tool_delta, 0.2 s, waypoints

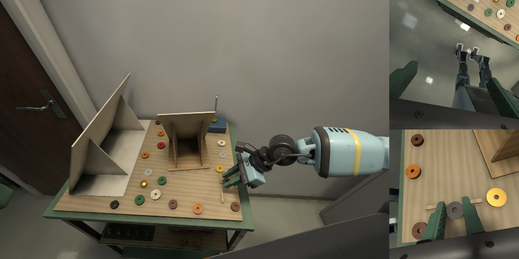R 112 503 286, -63 78 0, -1 -1 100, 25. L -276 173 66, 0 100 0, 98 0 20, 110. Base. Head -12 43. Camera 562, 0 68 73, 100 0 0

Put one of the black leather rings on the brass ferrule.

R537582467487501515495 L500499500500500500500 B500500500
